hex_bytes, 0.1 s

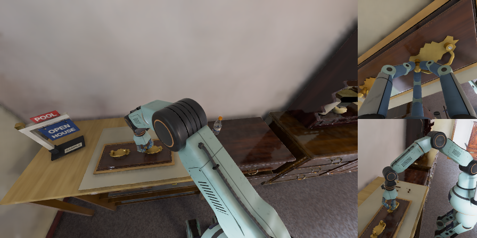R -207 659 389, 0 100 -1, 58 -1 -81, 12, tips 0 -14 146, 12 7 146, -13 7 146. Base. Camera 724, 0 72 69, 100 0 0

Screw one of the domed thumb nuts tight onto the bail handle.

80B8087FF800800800FFF800800800800800800800800800800800800
